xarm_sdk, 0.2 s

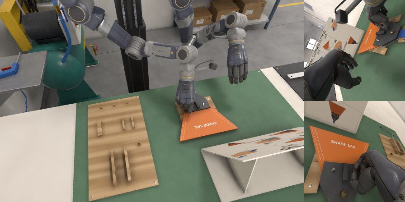R 447 172 10, 0 14 -99, 92 -39 -6, 2, tips 17 35 106, 18 60 107, 7 45 63, -10 43 56, -22 42 51. L 400 377 96, 33 18 -93, -83 52 -20, 30, tips 15 -24 125, 21 -69 126, 4 -69 125, -12 -70 122, -27 -72 109. Base. Camera 909 -79 699, -61 11 -78, 22 98 -3
right.set_servo_cartesian([447.2, 172.4, 10.2, -176.8, -7.7, 66.4])
right.set_gripper_position(16)
right.move_thumb(17.3, 35.4, 106.0)
right.move_index(18.4, 59.7, 106.8)
right.move_middle(6.6, 44.9, 62.6)
right.move_ring(-9.8, 42.6, 55.7)
right.move_little(-22.0, 41.5, 51.1)
left.set_servo_cartesian([399.8, 377.4, 96.0, -167.8, 18.8, -118.2])
left.set_gripper_position(267)
left.move_thumb(14.6, -24.1, 124.8)
left.move_index(21.0, -69.2, 125.9)
left.move_middle(4.1, -69.4, 125.4)
left.move_ring(-12.4, -69.9, 121.7)
left.move_little(-27.1, -72.3, 109.2)
base.move(0.0, 0.0, 0.0)

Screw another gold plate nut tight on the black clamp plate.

right.set_servo_cartesian([449.2, 171.6, 10.0, -178.4, -8.2, 79.2])
right.set_gripper_position(35)
right.move_thumb(17.3, 32.9, 107.0)
right.move_index(18.4, 62.2, 106.8)
right.move_middle(6.6, 44.3, 62.8)
right.move_ring(-10.0, 42.1, 56.1)
right.move_little(-21.3, 41.1, 51.1)
left.set_servo_cartesian([399.9, 377.5, 95.9, -167.8, 18.8, -118.2])
left.set_gripper_position(264)
left.move_thumb(14.8, -24.0, 124.8)
left.move_index(21.0, -69.0, 125.8)
left.move_middle(4.1, -69.1, 125.6)
left.move_ring(-12.5, -69.9, 121.7)
left.move_little(-27.1, -72.2, 109.2)
base.move(0.1, 0.0, 0.0)
